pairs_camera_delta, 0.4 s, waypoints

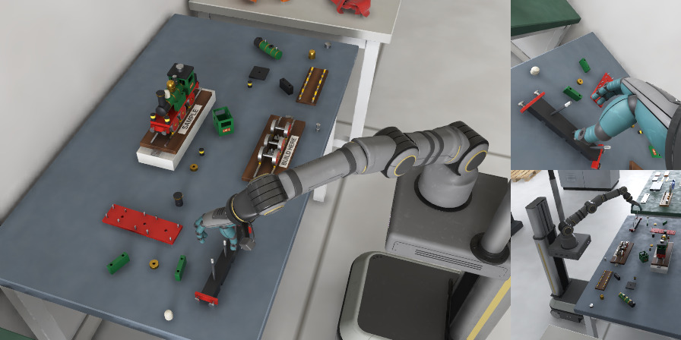R -81 154 1114, 1 68 74, -94 -25 25, 57, tips 13 4 105, 20 74 106, 5 74 105. Base. Camera 1061, -1 -68 -74

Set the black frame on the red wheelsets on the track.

position x=+0 y=+24 z=+26 grip=-14 thumb thumb_x=+0 thumb_y=+7 thumb_z=+0 index index_x=+0 index_y=-8 index_z=+0 middle middle_x=+0 middle_y=-8 middle_z=+0 | base forward=+0 left=+0 turn_left=+0.0
